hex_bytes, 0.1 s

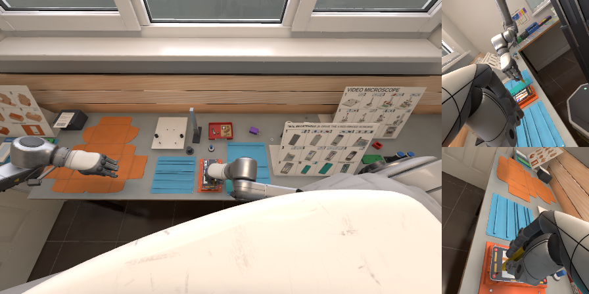R -28 723 233, -3 100 -2, -93 -2 37, 4, tips 17 42 133, 26 62 135, 7 63 134, -11 36 73. L -409 595 218, 30 95 0, -95 30 0, 0, tips 23 -48 87, 19 -50 134, 6 -47 80, -11 -44 71. Base. Head -18 60. Camera 836, 0 87 50, 100 0 0

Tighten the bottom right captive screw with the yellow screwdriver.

7FB7F780281D7FF9E8FFF8008008008008008008008008008008008008068067FF800800800FFF800800800800800800800800800800800800800800800800800
